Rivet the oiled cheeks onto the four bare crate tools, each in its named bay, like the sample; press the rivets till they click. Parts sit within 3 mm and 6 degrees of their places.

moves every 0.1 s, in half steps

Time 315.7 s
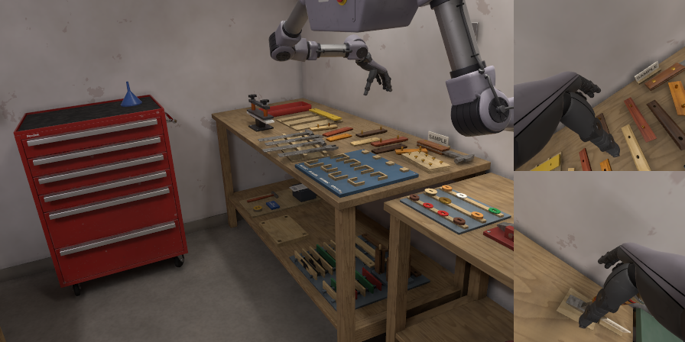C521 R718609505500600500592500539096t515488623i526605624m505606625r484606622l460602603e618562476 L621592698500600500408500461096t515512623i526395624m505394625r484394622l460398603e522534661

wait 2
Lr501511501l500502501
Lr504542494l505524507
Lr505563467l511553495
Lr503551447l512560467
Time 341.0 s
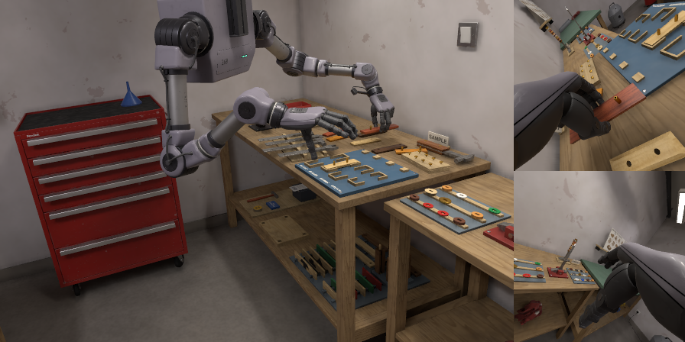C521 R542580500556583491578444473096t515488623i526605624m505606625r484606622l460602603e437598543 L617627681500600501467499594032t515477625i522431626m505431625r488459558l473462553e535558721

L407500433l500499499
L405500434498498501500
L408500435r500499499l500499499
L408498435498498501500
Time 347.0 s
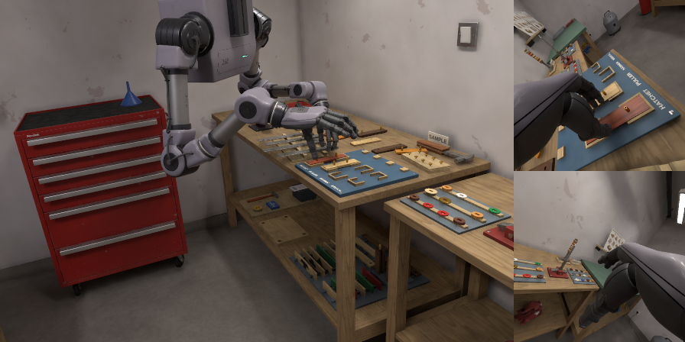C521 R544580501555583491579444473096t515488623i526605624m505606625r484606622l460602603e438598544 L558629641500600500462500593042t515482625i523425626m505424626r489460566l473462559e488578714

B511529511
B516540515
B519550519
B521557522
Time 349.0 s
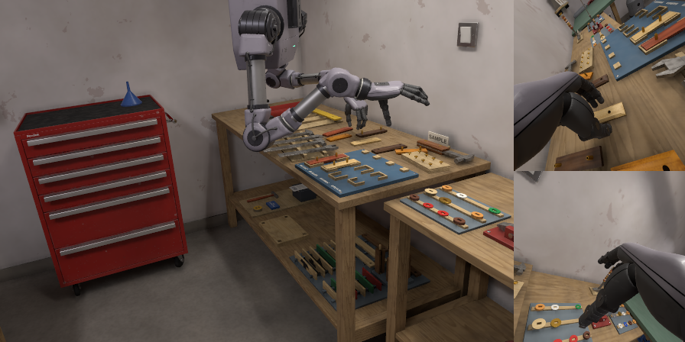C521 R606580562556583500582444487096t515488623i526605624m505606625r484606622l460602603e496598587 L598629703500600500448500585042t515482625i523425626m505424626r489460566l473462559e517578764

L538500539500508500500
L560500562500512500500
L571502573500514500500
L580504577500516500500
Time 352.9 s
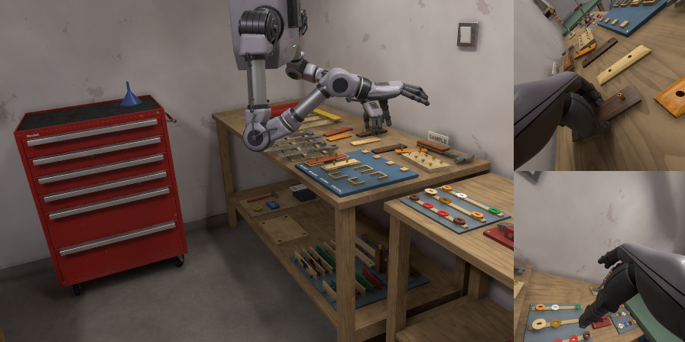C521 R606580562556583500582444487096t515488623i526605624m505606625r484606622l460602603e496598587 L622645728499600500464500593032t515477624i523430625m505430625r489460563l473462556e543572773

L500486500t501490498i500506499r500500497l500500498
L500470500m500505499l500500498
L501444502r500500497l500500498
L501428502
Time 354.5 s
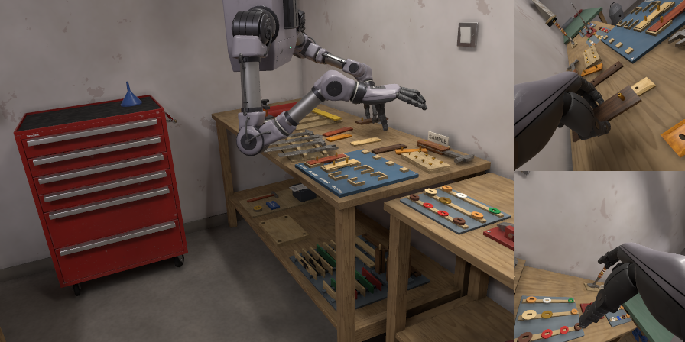C521 R600580548556583499582444485096t515488623i526605624m505606625r484606622l460602603e491598578 L619627714499600500466500594032t515477624i523430625m505430625r488458556l472460551e550548778

B497446486
B496440484
B496435482
B495430481
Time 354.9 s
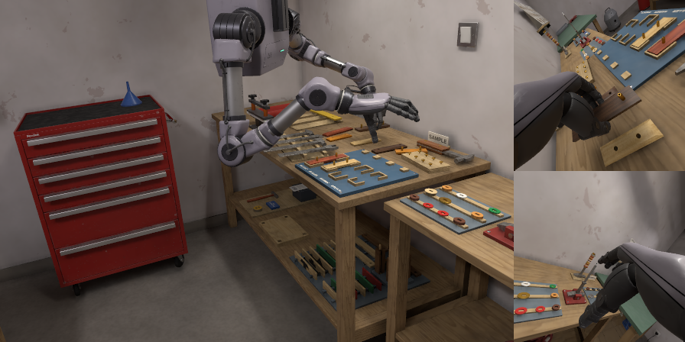C521 R584580520556583496581444481096t515488623i526605624m505606625r484606622l460602603e477598556 L612627684499600500471500596032t515477624i523430625m505430625r488458556l472460551e545548753

B495431482
B495430482
B496434482
B496438483
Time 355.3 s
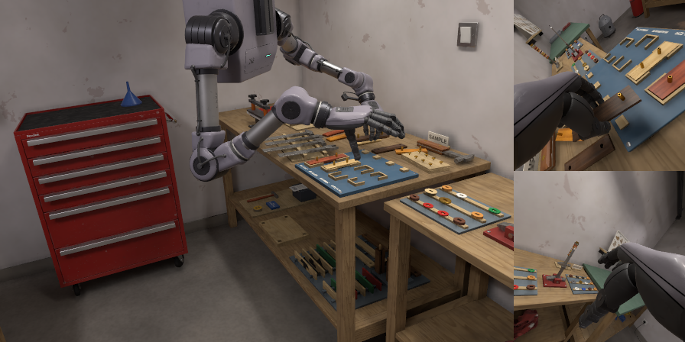C521 R566580490556583493580444477096t515488623i526605624m505606625r484606622l460602603e461598531 L602627652499600500476500597032t515477624i523430625m505430625r488458556l472460551e539548724

B496443485
B497451487
B497460489
B498469492
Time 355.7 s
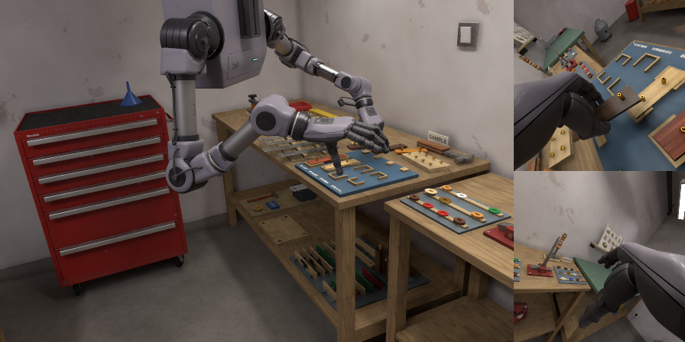C521 R552580470556583491579444474096t515488623i526605624m505606625r484606622l460602603e448598514 L594627631499600500479500598032t515477624i523430625m505430625r488458556l472460551e534548703

B499480495
B500492498
hold
hold
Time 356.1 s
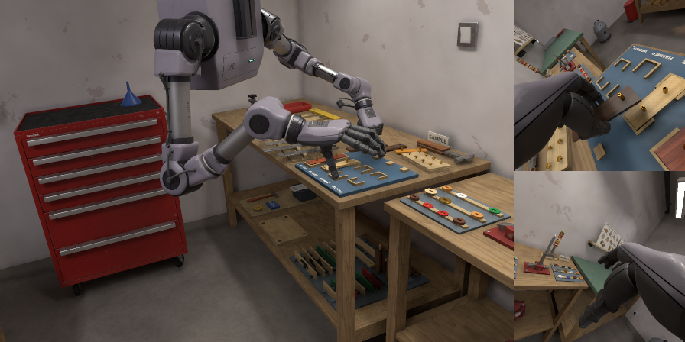C521 R550580467556583491579444473096t515488623i526605624m505606625r484606622l460602603e444598509 L593627627499600500480499598032t515477624i523430625m505430625r488458556l472460551e532548698

hold
hold
hold
hold
L486500484500496500500
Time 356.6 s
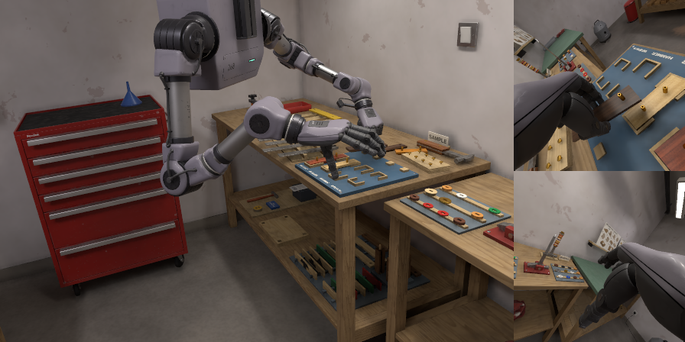C521 R550580467556583491579444473096t515488623i526605624m505606625r484606622l460602603e445598510 L593627627499600500480500598032t515477624i523430625m505430625r488458556l472460551e532548698

L470500465500492500500
L451500443500488500500
L444500431500486500500
L442502428500484500500
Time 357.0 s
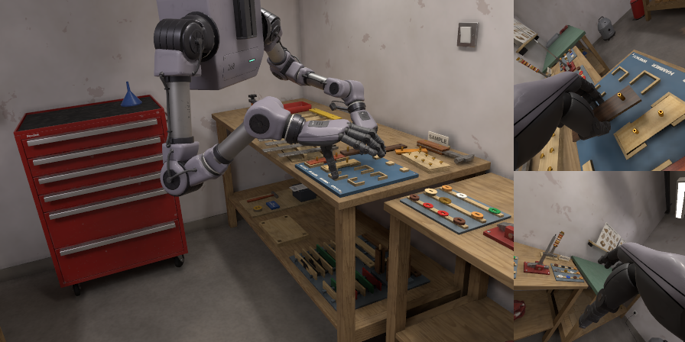C521 R550580467556583491579444473096t515488623i526605624m505606625r484606622l460602603e445598510 L584627617499600501472499596032t515477624i523430625m505430625r488458556l472460551e521561694

L445506431500484500500
L458512447500486500500
L470516465500490500500
L486510484
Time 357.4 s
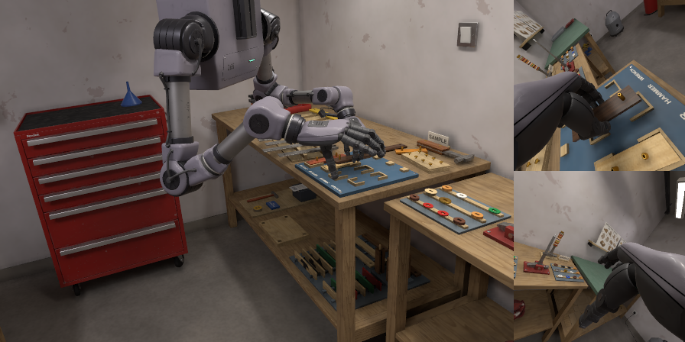C521 R550580466556583491579444473096t515488623i526605624m505606625r484606622l460602603e445598510 L575630606499600500463499593032t515477624i523430625m505430625r488458556l472460551e503582677

L495504494
hold
hold
hold
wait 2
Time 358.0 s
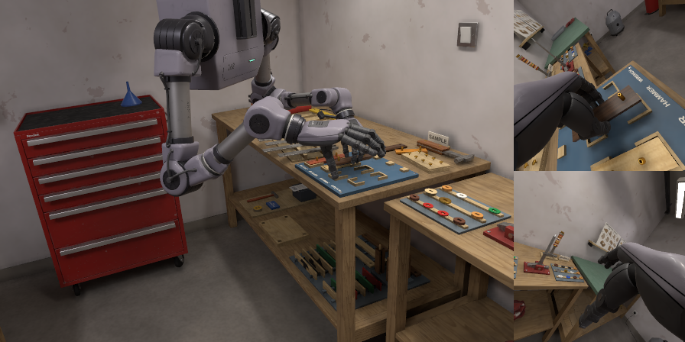C521 R550580466556583491579444473096t515488623i526605624m505606625r484606622l460602603e444598510 L574630605499600500462499593032t515477624i523430625m505430625r488458556l472460551e502583675

hold
L500516500502500495500
L501532502503500492500
L497540499502500490500
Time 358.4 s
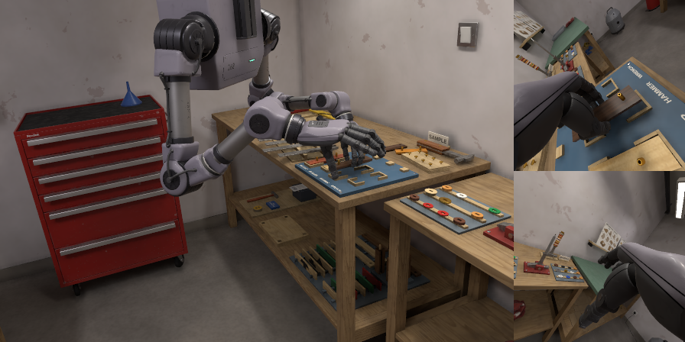C521 R550580466556583491579444473096t515488623i526605624m505606625r484606622l460602603e444598510 L574634605503600502462500593032t515477624i523430625m505430625r488458556l472460551e499585672

L498536501503500492500
L498528501502500495500
L500522500
L497514499t502490498m500505498r500499500
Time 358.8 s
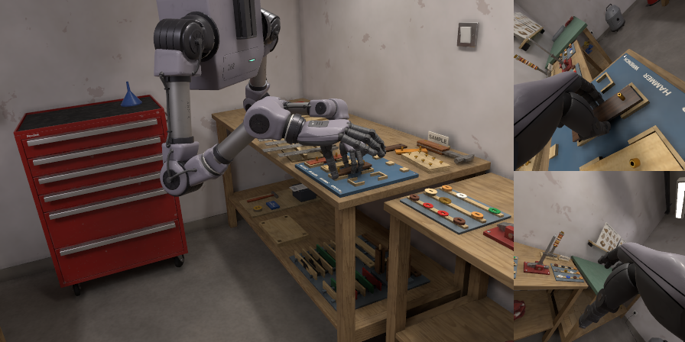C521 R550580466556583491579444473096t515488623i526605624m505606625r484606622l460602603e444598510 L574640605506600502462500593032t515477624i523430625m505430625r488458556l472460551e494588667

L495508498
L495504498501500502500
L500504500500500504500
L500506500496500506500
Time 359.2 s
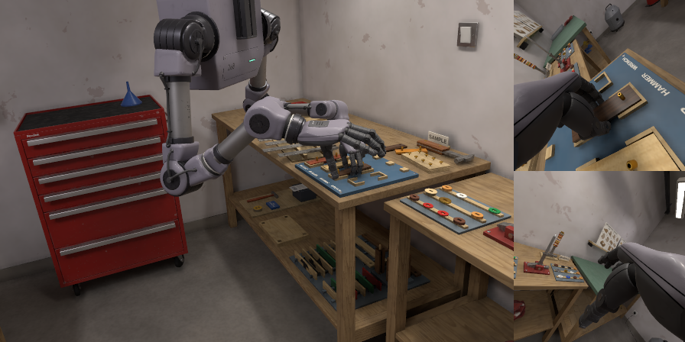C521 R550580466556583491579444473096t515488623i526605624m505606625r484606622l460602603e444598510 L574641605504600502462500593032t515477624i523430625m505430625r488457556l472460551e494588666

L501506502496500506500
L501504502498500505500
hold
hold
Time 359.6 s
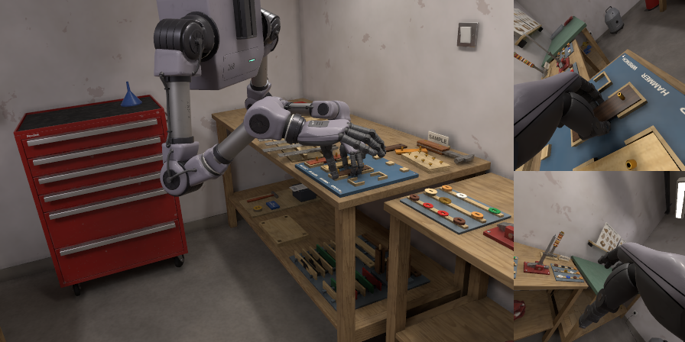C521 R550580466556583491579444473096t515488623i526605624m505606625r484606622l460602603e444598510 L574642605501600501463500593032t515478625i523430626m505430625r488457556l472460551e496588668

Lt501492499i500504500m500503499
Lt500497500i500501500m500501500
Lt500501500i500499500m500499500
hold
Lt500501500i500499500m500499500
Lt500501500i500499500m500499500
Lt500503500i500497500m500497500
Lt500503500i500496500m500497500
Li500496500
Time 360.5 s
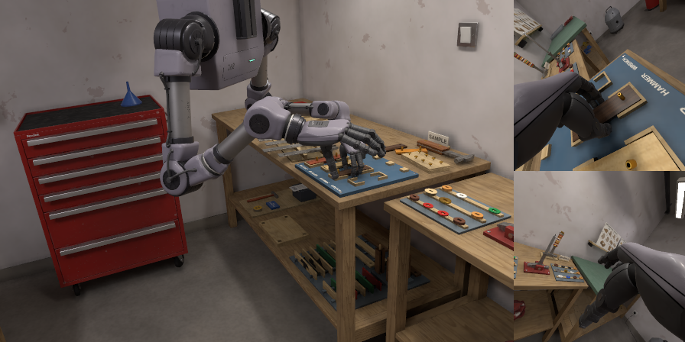C521 R550580466556583491579444473096t515488623i526605624m505606625r484606622l460602603e444598510 L574642605501600501462500593040t515481625i523426625m505426625r488457556l472460551e496588668

Li500497500
L500496500500498500500
L500474500500494500500
L503452501500486500500r500501503l500501503
